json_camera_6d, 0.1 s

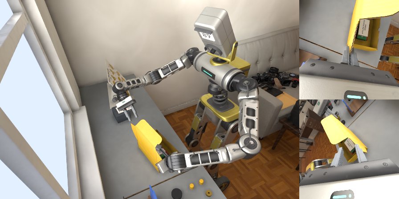R -99 108 1111, 46 88 -15, -84 48 24, 37. L 64 324 944, -25 34 91, 83 -41 38, 2. Base. Camera 1000, -8 -78 -62
{"right": {"position": [-0.099, 0.108, 1.111], "rotation": [-0.282, -0.016, -0.959, -0.842, 0.484, 0.239], "gripper": 0.037}, "left": {"position": [0.064, 0.324, 0.944], "rotation": [-0.498, -0.849, 0.178, 0.830, -0.407, 0.381], "gripper": 0.002}, "base": [0.000, 0.000, 0.000]}

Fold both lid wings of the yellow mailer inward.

{"right": {"position": [-0.109, 0.114, 1.115], "rotation": [0.081, -0.049, -0.995, -0.886, 0.454, -0.095], "gripper": 0.037}, "left": {"position": [0.064, 0.324, 0.944], "rotation": [-0.499, -0.848, 0.180, 0.830, -0.408, 0.381], "gripper": 0.000}, "base": [0.000, 0.000, 0.000]}
